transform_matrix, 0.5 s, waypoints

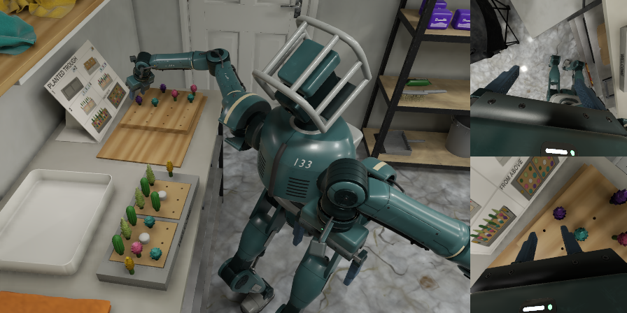R 71 -841 123, 2 -46 -89, -100 -6 1, 48. L 319 260 352, 0 0 -100, 0 -100 0, 110. Base. Camera 727 416 960, -54 -53 -66, -71 70 2
right matrix: 0.056 -0.998 0.022 0.071 -0.887 -0.059 -0.458 -0.841 0.459 0.006 -0.889 0.123; gripper: 0.048
left matrix: 1.000 0.000 0.001 0.319 0.000 -1.000 -0.001 0.260 0.001 0.001 -1.000 0.352; gripper: 0.110
base: 0.000 0.000 0.000

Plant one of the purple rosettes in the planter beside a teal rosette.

right matrix: -0.006 -1.000 -0.002 0.043 -0.880 0.006 -0.475 -0.890 0.475 -0.001 -0.880 0.109
left matrix: 1.000 0.000 0.001 0.320 0.000 -1.000 0.000 0.259 0.001 0.000 -1.000 0.352
